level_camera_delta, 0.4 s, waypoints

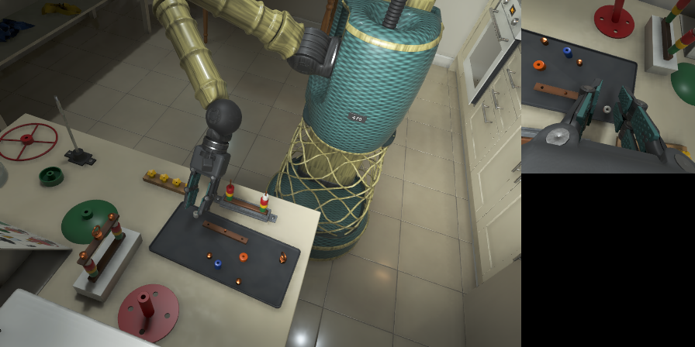R -80 734 526, -23 82 -53, -92 0 40, 31. Base. Camera 818, 8 75 66, 99 -11 0

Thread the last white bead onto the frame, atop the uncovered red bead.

R490509504500501500500 B500500500
